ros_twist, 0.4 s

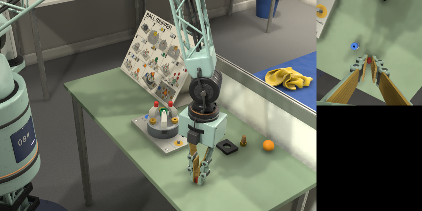R 722 49 788, 0 0 -100, 95 -30 0, 13. Base. Camera 865 -923 1693, -23 80 -55, 96 28 1

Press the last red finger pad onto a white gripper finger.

twist: {linear: {x: -0.006, y: 0.008, z: 0.105}, angular: {x: 0.00, y: 0.00, z: 0.12}}
gripper: {position: 0.007}
cmd_vel: {linear: {x: 0.000, y: 0.000}, angular: {z: 0.000}}
